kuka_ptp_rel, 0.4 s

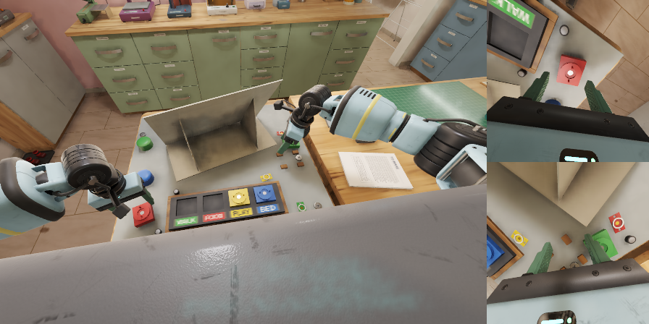R joints 76 42 -77 83 -101 70 -26, 537 -229 79, 11 25 -96, 90 -44 -1, 63. L joints 65 58 -72 121 -113 87 -103, 365 265 84, 1 -1 -100, -29 96 -1, 69. Torso joints 503. Base. Head -9 54. Camera 105 -11 598, 58 -9 -81, -16 -99 0

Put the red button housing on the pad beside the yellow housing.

R: PTP_REL {A1 0.94, A2 -3.48, A3 2.94, A4 -18.57, A5 9.66, A6 2.35, A7 -31.52}
